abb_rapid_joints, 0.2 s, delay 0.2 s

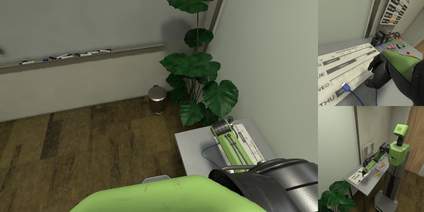R joints -15 27 104 -113 152, 257 -408 117, 16 -15 -98, -83 -55 -5, 30, tips 15 24 124, 24 69 125, 6 69 125, -10 40 66. Torso joints 932. Base. Head -9 57. Camera 119 -11 845, 53 -8 -84, -15 -99 0
MoveAbsJ [-14.7,27.4,103.9,-112.7,152.3], vmax, fine, tool0;
g_MoveTo 29.5;
Set_thumb [15.0,24.5,124.4];
Set_index [23.7,68.7,124.9];
Set_middle [6.5,69.3,125.1];
Set_ring [-9.8,40.0,65.9];
Set_torso [931.6];
Set_base [0.0,0.0,0.0];
Set_head [-8.6,57.3];

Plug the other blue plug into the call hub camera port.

MoveAbsJ [-14.1,24.9,99.5,-113.1,156.8], vmax, fine, tool0;
g_MoveTo 29.6;
Set_thumb [15.1,24.4,124.4];
Set_index [23.7,68.8,124.8];
Set_ring [-9.8,40.8,65.7];
Set_base [0.2,0.0,0.0];
Set_head [-8.5,57.3];
